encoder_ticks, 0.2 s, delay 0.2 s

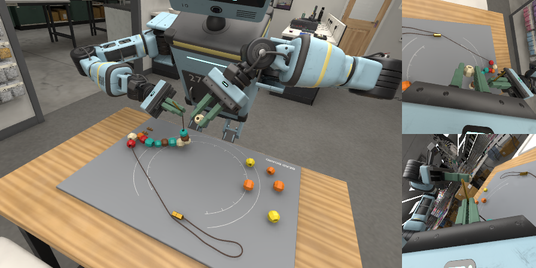R joints 104 44 -87 127 -23 -9 -45, 450 41 161, 28 96 1, 74 -21 -64, 4. L joints 144 53 -96 125 89 -58 60, 504 128 191, 44 -44 -78, -36 -89 30, 23. Torso joints 327. Base. Camera 961 307 475, -78 -29 -56, -42 90 11
3227,2544,1053,3492,1790,1941,1542,4,3689,2651,960,3465,3057,1384,2726,23,327,0,0,2048

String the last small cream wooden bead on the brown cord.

3231,2530,1048,3484,1792,1934,1540,0,3686,2572,981,3524,2842,1476,2847,0,327,0,0,2048
